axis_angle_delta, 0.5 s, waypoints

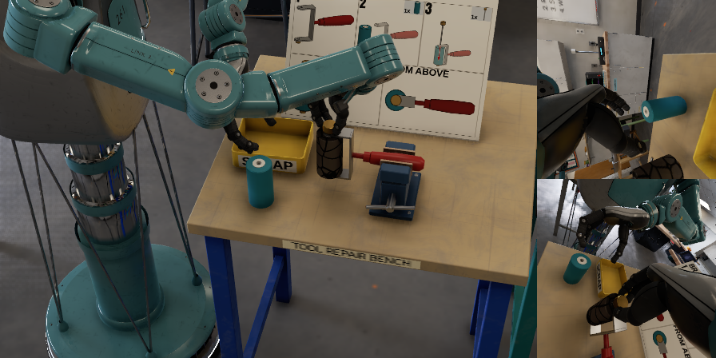R 511 -157 168, 1 1 -100, -65 76 0, 20, tips 16 29 124, 25 65 125, 5 63 125. L 378 -163 152, 63 -29 -72, 42 91 0, 66, tips 15 -7 125, 21 -87 126, 4 -88 125. Base. Camera 494 -1429 1245, -6 72 -69, 100 4 -5

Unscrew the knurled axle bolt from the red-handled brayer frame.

right position: 0.0 -0.1 0.3; rotation: 0.00 0.00 -1.00 58.3; gripper: 3.4; thumb: 0.0 -0.7 0.0; index: -0.1 0.8 0.0; middle: 0.1 0.8 0.0
left position: 0.0 0.0 0.0; gripper: 6.6; thumb: 0.0 0.0 0.0; index: 0.0 0.0 0.0; middle: 0.0 -0.1 0.0
base: 0.0 0.0 0.0
